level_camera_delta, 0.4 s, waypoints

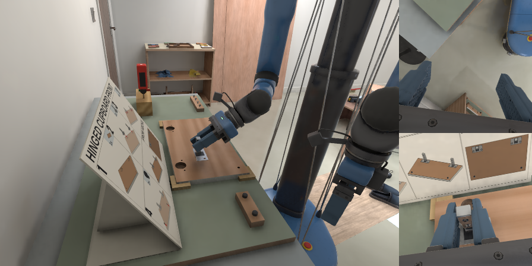R 8 370 585, -80 57 -20, -24 0 97, 21. L 315 361 349, -4 100 0, 68 3 74, 94. Base. Camera 483, 2 49 87, 100 -4 0

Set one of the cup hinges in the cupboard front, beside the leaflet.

R501510500500500500479 L500500500 B500500500
